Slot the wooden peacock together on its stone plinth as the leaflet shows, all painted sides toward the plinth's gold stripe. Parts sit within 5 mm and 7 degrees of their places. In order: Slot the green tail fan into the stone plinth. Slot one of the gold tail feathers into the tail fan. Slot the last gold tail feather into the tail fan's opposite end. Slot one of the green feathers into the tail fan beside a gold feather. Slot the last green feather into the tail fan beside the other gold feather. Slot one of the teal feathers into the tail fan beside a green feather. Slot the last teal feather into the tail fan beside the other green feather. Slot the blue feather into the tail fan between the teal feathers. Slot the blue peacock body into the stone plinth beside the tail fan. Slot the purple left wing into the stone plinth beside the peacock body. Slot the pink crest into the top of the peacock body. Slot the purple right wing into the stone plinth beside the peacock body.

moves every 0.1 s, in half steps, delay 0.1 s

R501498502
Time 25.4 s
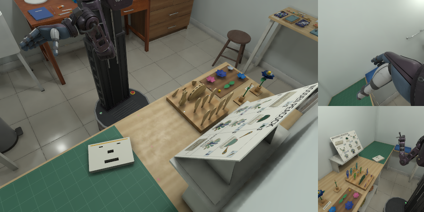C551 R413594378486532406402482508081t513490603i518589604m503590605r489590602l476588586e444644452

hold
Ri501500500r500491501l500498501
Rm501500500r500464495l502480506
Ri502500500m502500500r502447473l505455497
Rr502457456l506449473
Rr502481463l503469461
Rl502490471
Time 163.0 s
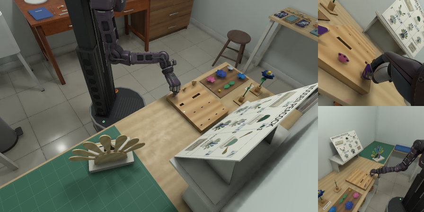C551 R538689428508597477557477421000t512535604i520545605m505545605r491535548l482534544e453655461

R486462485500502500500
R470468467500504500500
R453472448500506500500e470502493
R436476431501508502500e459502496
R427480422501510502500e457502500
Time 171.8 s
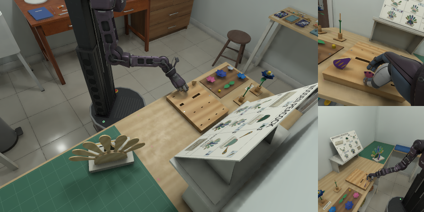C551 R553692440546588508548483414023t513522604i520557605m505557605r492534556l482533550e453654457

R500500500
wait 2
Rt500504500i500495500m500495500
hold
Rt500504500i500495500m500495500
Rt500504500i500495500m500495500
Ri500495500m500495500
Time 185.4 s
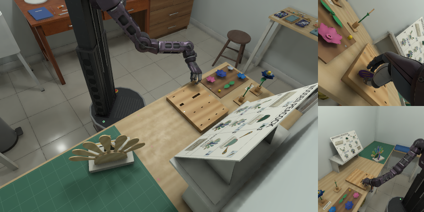C551 R568690452495594467561476424022t512522604i520557605m505557605r492534556l482533550e489643474

hold
hold
Rt500504500i500495500m500496500
R500496503
Rt500504500i500495500m500496500
Rt500504500i500495500m500496500
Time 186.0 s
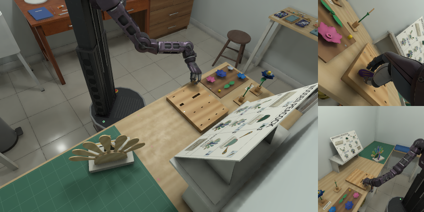C551 R568689452495594467561476424015t513525604i520553605m505554605r492534556l482533550e489643474

Ri500495500m500496500
Rt500504500i500495500m500496500
Rt500504500i499495500m500496500
Rt500504500i499495500m500496500
Rt500504500i500495500m500495500
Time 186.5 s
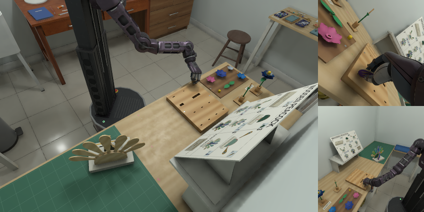C551 R568689452495594467561476424005t513530604i520547605m505548605r492534556l482533550e489643474

Rt500499500i500499500m500495500
Rt501507498i499495498m500498499
Rt503524489i496487494m499490494r500500498l500500498
Rt506538477i495481489m498484489
Rt507541471i494479487m498482487r500500497
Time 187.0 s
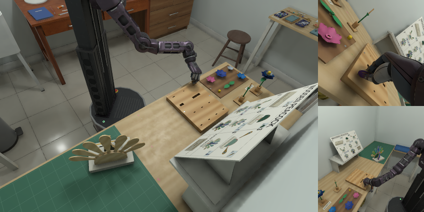C551 R568689452495594467561476424000t513531604i520543606m505544605r492534555l482533550e489643474

Rt508541471i494478486m498481487l501500498
Rt507540472i494477487r500500498
Rr500500498l501500498
Rr500500498l500500498
hold
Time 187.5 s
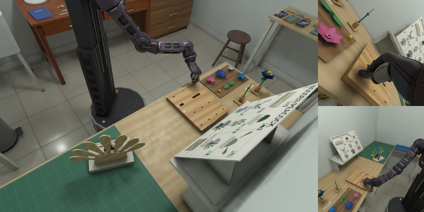C551 R568689452495594467561476424000t512534604i520543606m505544605r492534551l483533546e489643474

Rr500500498l500500498
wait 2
Ri493476486r500501498l500501499
hold
R498490501
R498472501
R492458499
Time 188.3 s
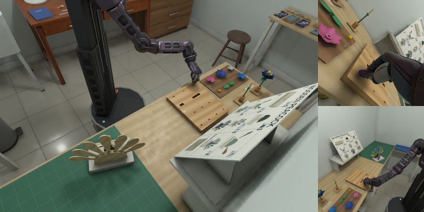C551 R568688452495594467561476424000t512534604i520543606m505544605r492535548l482534543e489643474

R480458490500502500500e477514510
R460464477e460526520
R437466462e440536520
R417464449498502501500e427538512
R406464441e422534506
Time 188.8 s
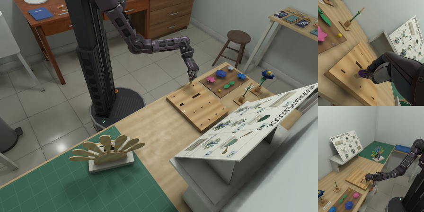C551 R557678445495594467560477423000t512534604i520543606m505544605r492535548l482534543e477650477

R403466437e423530500
R405470436e426524495
R405472433e429520488
R405474433e432516483
R407476432498502501500e434512479
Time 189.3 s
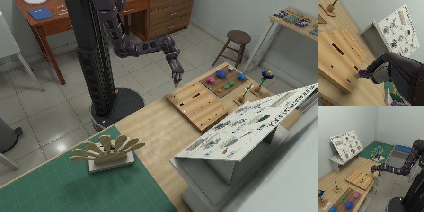C551 R533670428495594467560477423000t512534604i520543606m505544605r492535548l482534543e458656475

R407478432e435508473
R407480429
R409484431500504500500
R409486428
R411488427500504500500
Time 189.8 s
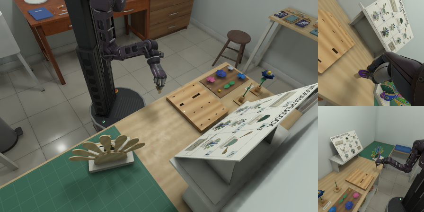C551 R512666412494594467558477422000t512534604i520543606m505544605r492535548l482534543e445657469

R411490424498504501500t508539473m498480486r500501499l500501499
R411492424498504501500
R411496424500506503500
R413500423
R416504421500506500500
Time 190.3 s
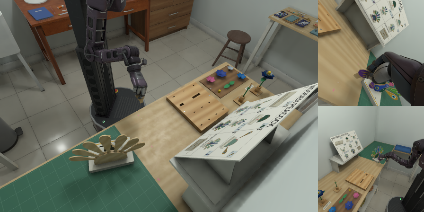C551 R487664391492594467556477420000t513534604i520543606m505544605r492536547l482535543e424652457

R416506418500508500500
R419510418498510501500
R421514417498510501500
R422518416498510501500
R425524416500512500500
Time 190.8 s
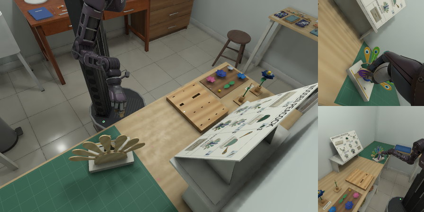C551 R468667372490594468550477417000t513534604i520543606m505544605r492536547l482535542e415647451

R431532417500514500500
R435538416500516500500
R444544422500518503500
R455548434500522503500
R471548452498520501500
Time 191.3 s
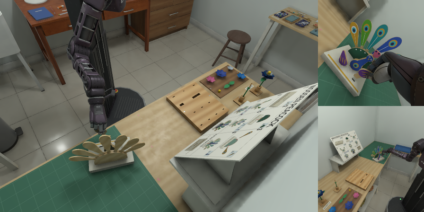C551 R452676351486594470539478411000t513534604i520543606m505544605r492536547l482535542e413643443

R488544474498516501500
R497532492
R501516502
R502504503
hold
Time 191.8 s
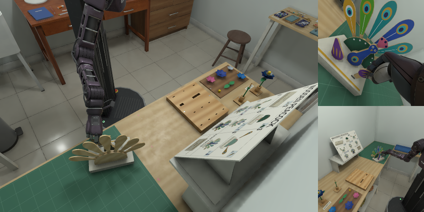C551 R448684345483594471531477408000t513534604i520543606m505544605r492536547l482535542e419644440

hold
hold
hold
R504498502500502500500
hold
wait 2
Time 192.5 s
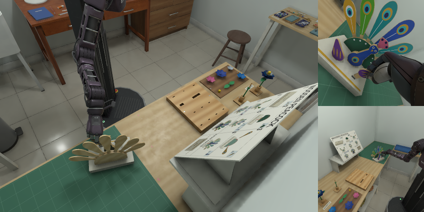C551 R449684346482594472530478407000t513534604i520543606m505544605r492536547l482535542e420645440

R501500502
R502504503501504502500
R504508502501508502500i492475485
R504508502
R503506500
R499504498
R499504498
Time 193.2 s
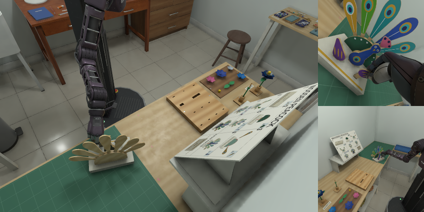C551 R449686346481594473527478406000t513534604i520543606m505544605r492536547l482535542e423645440

R500506500
R502506503
R502508503
R502510503
R502514503
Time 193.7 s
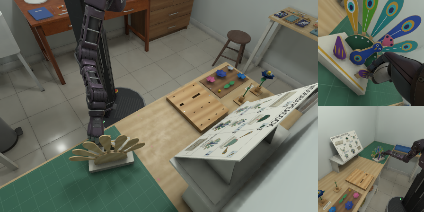C551 R449687345481594473527478406000t513534604i520543606m505544605r492536547l482535542e423645440

R502514503
R501514502
R501512502
R501508502
hold
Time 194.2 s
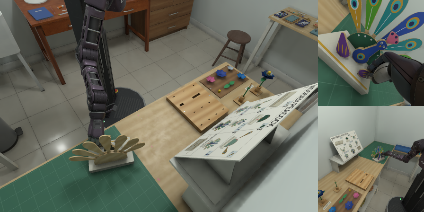C551 R449690345481594473527478406000t513534604i520543606m505544605r492536547l482535542e424646441

R502502503
hold
hold
R501500502t506533481i493479489m499484490
Rt502514495i497492497m499493497
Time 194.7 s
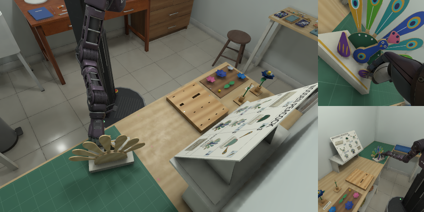C551 R449691345481594473527478406000t513534604i520543606m505544605r492536547l482535542e424646441

Rt500499500i500501500m500501500
R501496502t500498500i500504500m501503500
R502480503t500496500i501505500m501505500
R505460506t501489500i501515500m500512500r500498502l500499503
R501450514i500511499m500510500r500498505e477492502
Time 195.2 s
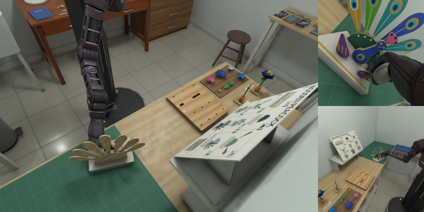C551 R449687346481594473527478406010t512528604i521550606m505551605r492535547l482534543e423646441

R495448524t500494500i499507499m500506500r500499505l500499505
R484440539r500500503l500499503
R475430554r500500502l500500501
R471428562i500499500r500500502l500500501
R472434559r500500503l501500503
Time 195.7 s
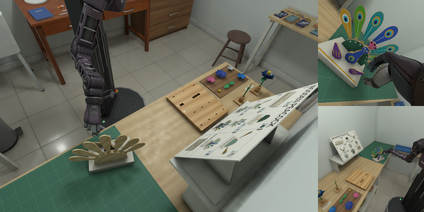C551 R446673354481594473527478406023t512521604i520557605m505557605r492534553l482533547e415645445

R480442547
R488452534
R496472518
hold
hold
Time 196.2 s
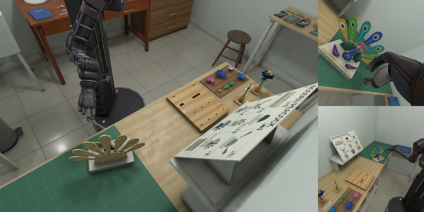C551 R442662363481594473527478406022t512521604i520556605m505557605r492534555l482533550e407643451

hold
hold
hold
hold
hold
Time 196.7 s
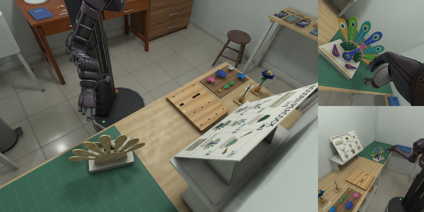C551 R442662363481594473527478406022t512521604i520556605m505557605r492534555l482533550e407643451

hold
hold
hold
hold
hold
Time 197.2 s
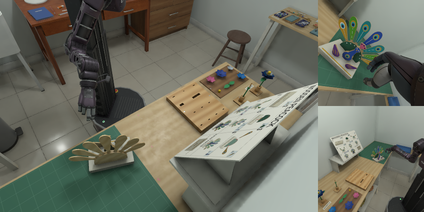C551 R442662363481594473527478406022t512521604i520556605m505557605r492534555l482533550e407643451

done
